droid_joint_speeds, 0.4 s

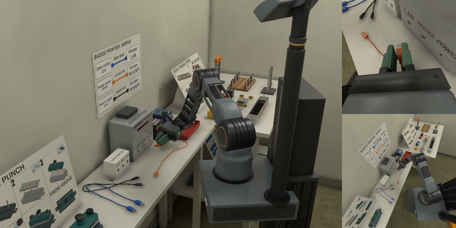R joints 76 62 85 61 79 32, 326 -394 72, 75 51 -42, 56 -83 -1, 15. Torso joints 537. Base. Camera 390 1293 978, -6 -91 -41, -100 7 0

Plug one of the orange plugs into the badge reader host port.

[0.35, 0.06, -0.22, 0.51, -0.33, 0.32, 1.00, 0.000, 0.000, 0.000, 0.000]
